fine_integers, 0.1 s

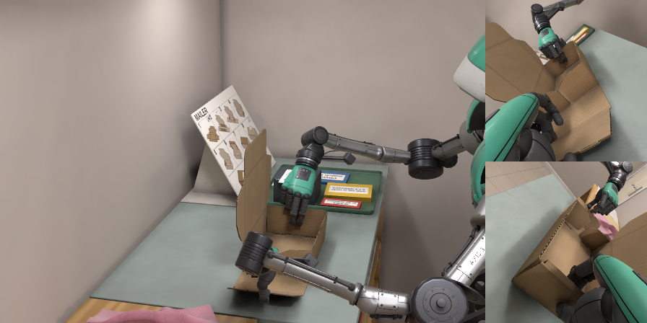R 556 -112 43, 19 6 -98, -2 100 6, 4, tips 15 40 122, 23 59 124, 6 59 123, -10 44 56, -22 42 51. L 548 244 37, 9 -30 -95, -11 94 -31, 25, tips 17 -20 105, 16 -75 108, 6 -43 74, -10 -40 66, -22 -39 60. Base. Camera 232 1517 736, 26 -91 -31, -96 -27 -1
55635,-11156,4345,-262,29520,907,368,1536,3997,12184,2261,5854,12366,565,5877,12317,-1007,4364,5579,-2165,4195,5108,54841,24371,3694,-1943,30229,-4787,2466,1669,-1976,10533,1616,-7548,10787,641,-4336,7407,-1005,-4037,6589,-2167,-3933,5953,0,0,0

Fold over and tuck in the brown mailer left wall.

55588,-10908,3359,-294,29655,958,29,1958,6976,10639,2097,4592,11863,525,4709,11689,-1025,4324,5649,-2104,4147,5175,54922,22618,4912,-1856,30012,-6217,1985,1569,-2376,10333,1614,-7551,10782,643,-4337,7417,-1007,-4040,6603,-2157,-3865,5943,-1,13,4
